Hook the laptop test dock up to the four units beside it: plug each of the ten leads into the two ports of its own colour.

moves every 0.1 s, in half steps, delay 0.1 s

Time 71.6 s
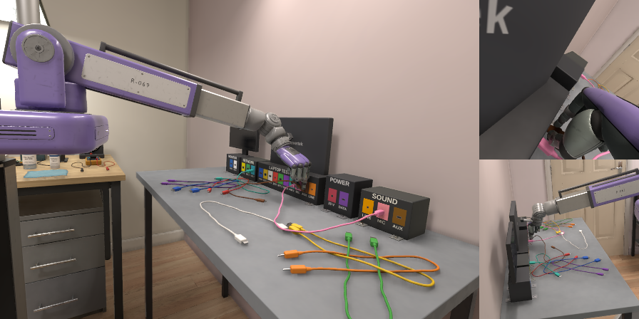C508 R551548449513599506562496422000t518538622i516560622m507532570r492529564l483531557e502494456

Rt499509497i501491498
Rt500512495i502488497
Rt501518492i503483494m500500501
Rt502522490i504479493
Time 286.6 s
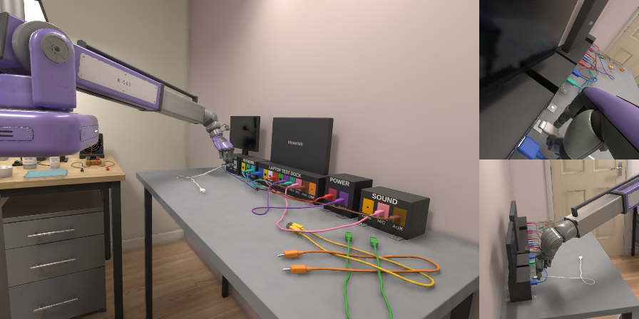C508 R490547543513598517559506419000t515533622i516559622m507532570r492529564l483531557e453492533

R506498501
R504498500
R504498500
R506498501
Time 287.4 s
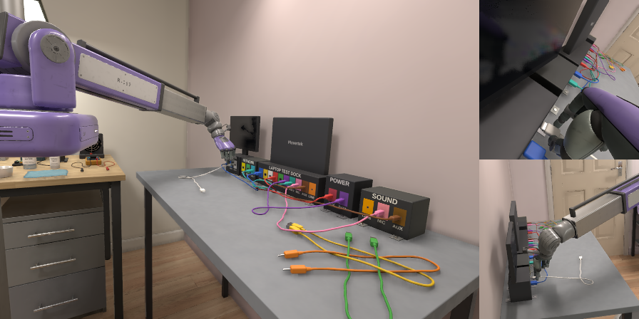C508 R491547544513598517558506419000t513533622i517560622m507532570r492529564l483531557e454493534

Rt504514495i502486496
Rt505516494i503485495
R493498496t505519493i503482494
R483498489
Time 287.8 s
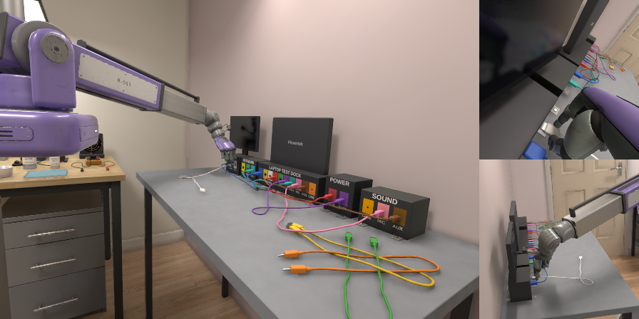C508 R491547544513598517558506419000t514534622i517559622m507532570r492529564l483531557e455493534

R475496484t504516494i502485495
R472496480t503510497i501491498
R479496485t503508497i501493498
hold
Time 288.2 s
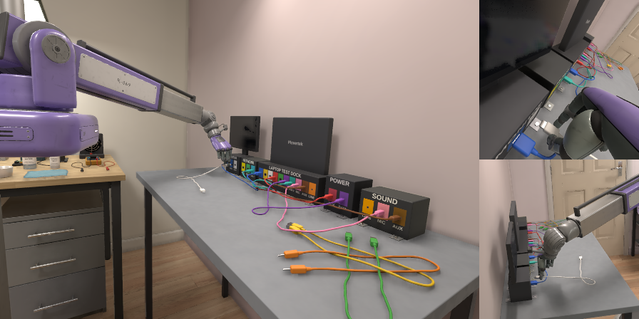C508 R487547541513598517558506419000t516533622i516560622m507532570r492529564l483531557e451492531

R497498498
Rt501508497
hold
R501498498
R511498502498496503500
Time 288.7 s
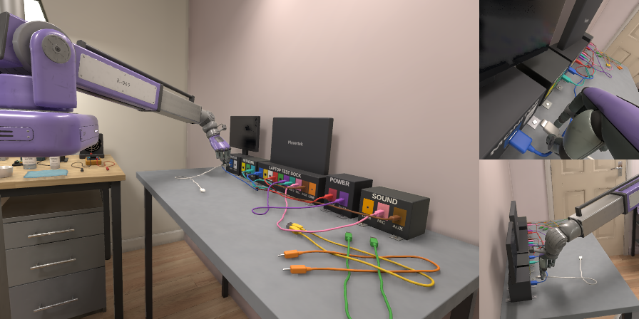C508 R486547541513598517558506419000t516533622i516560622m507532570r492529564l483531557e449492531

R521500508494494506500
R521500511493494507500
R517500511494496506500
R513498506
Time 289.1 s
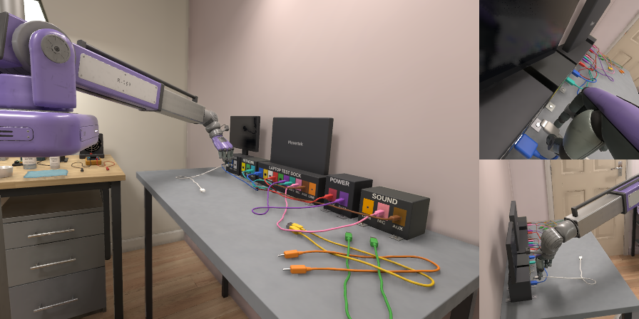C508 R489547543509599514560506420000t516533622i516560622m507532570r492529564l483531557e453492533

R510498504500498500500
R508496503t500508498i501492498
R506496501
R504498500
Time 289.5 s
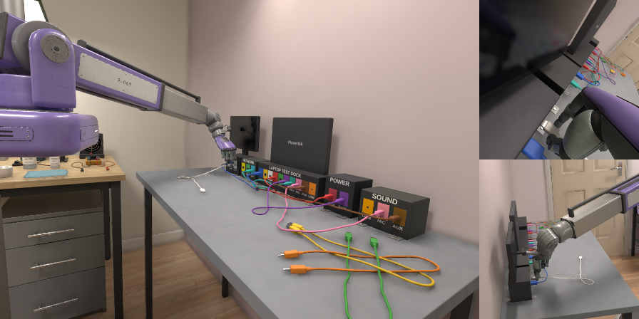C508 R491547544508599513561505421000t516533622i516560622m507532570r492529564l483531557e456492535

R503498502
Rt502510496i502489497
Rt502512496i502487497
Rt503513495i503485496
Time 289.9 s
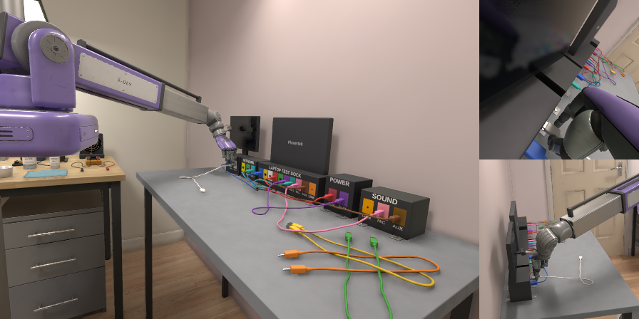C508 R492547544508599513561505421000t514534622i516561622m507532570r492529564l483531557e456492536

Rt503515495i503483495
Rt503517494i503481494
R502500501501502498500t503518493
R502500501502508497500
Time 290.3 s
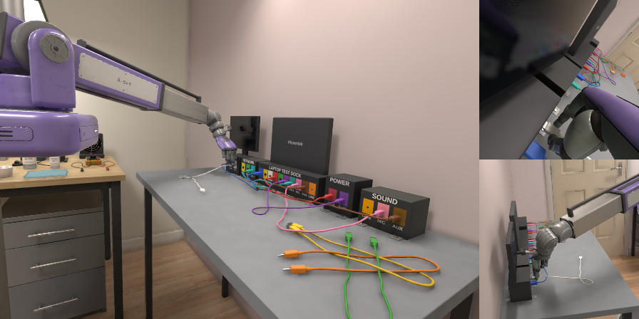C508 R492547544508599513561505421000t515534622i517560622m507532570r492529564l483531557e456492535

R503498502502508497500
R504498505
R506500506500502500500
hold
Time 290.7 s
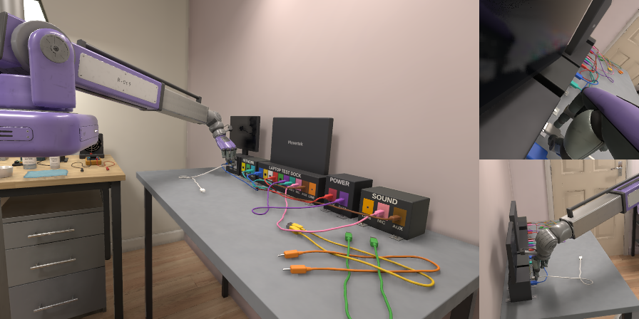C508 R492547545510599513558505419000t514534622i516559622m507532570r492529564l483531557e457492536

hold
Rt506518493
hold
Rt506522491i504478492m500500501
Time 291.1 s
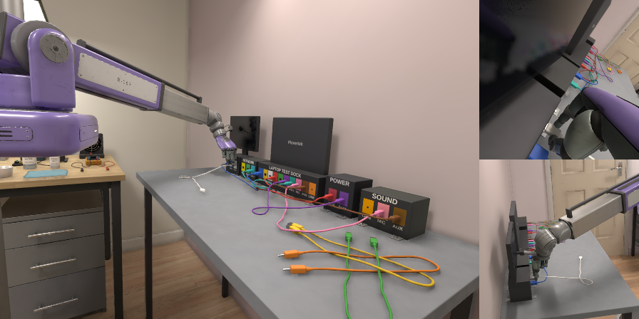C508 R492547545510599513557505418000t513534622i516559622m507532570r492529564l483531557e457493537

Rt507529485i506471487
R503500502504498498500t507530485i506470487
R502500501511496490500t507532484i507467485
R500500500519496481500t507531485
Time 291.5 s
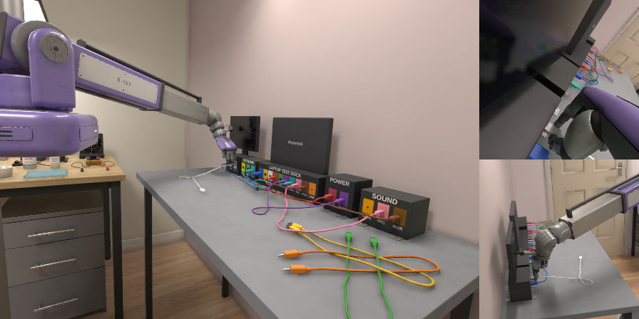C508 R492547545510599513558505418000t514535621i516560622m507532570r492529564l483531557e457493537

R500500500521496478500m500500499
R501500503520498479500i506468485
R504500505513500487500
R506502509506504494500
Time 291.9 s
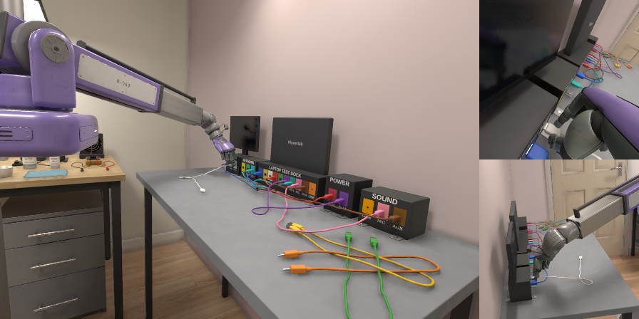C508 R492547545523594525560507420000t514535621i516560622m507532570r492529564l483531557e451494530

R511500512503506499500
R513500513503506499500
R513500510
R514500508501502498500
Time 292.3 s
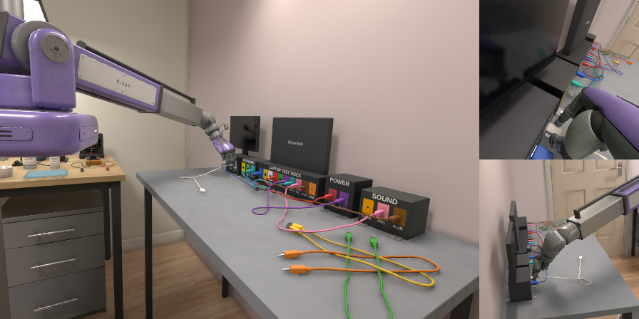C508 R493547546525593526557508418000t513536621i516561622m507532570r492529564l483531557e451495532

Rt510529485i507466485
Rt508530485
hold
hold
R503502502t508525488i506470488
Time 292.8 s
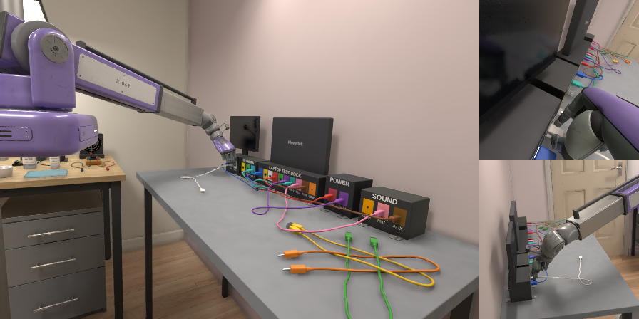C508 R494547546526593526556507417000t510537621i516561622m507532570r492529564l483531557e452495533

R498502496t508522491i505474491
R493502493t507519492i504476492
R491500492t506518493i504479493
R492500495t504518493i503483494
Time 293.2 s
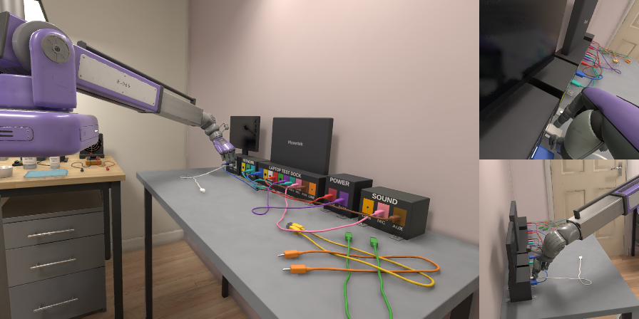C508 R493548546526593526556507417000t513534622i518560622m507532570r492529564l483531557e451495531

R495498497t502517493i500483494
Rt501516494i499483495
Rt501515494i500484495
hold
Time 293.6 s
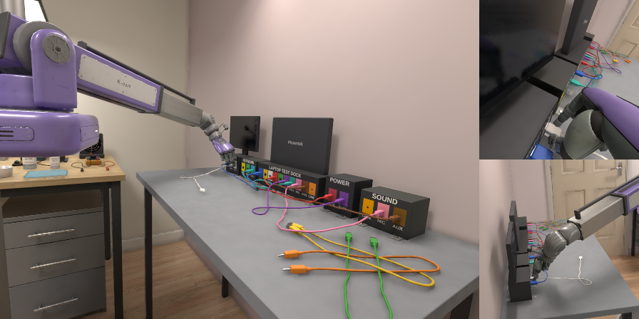C508 R493548546526593526556507418000t514535622i517561622m507532570r492529564l483531557e450495531

Rt501508497i502492498
R498498496t500501500i501501500r500499500l501500500
Rt500501500r500499500l501500500
R499498497t500500499i500502500r500500499l500500501
R501498498t500500499r500501500l499500500
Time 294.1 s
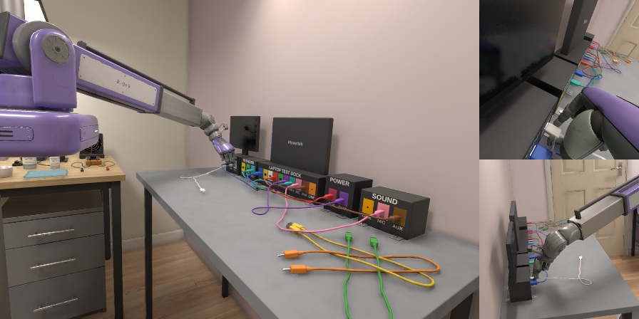C508 R493548546526593526556507418000t514533622i517562622m507532570r492528565l484531556e450495531

R501496498t500499499i500501500
R494482494t500497500i500504501
R484460488t500497500l501500500
R469450471499490502500t500496500m500500503r500500502l500500502
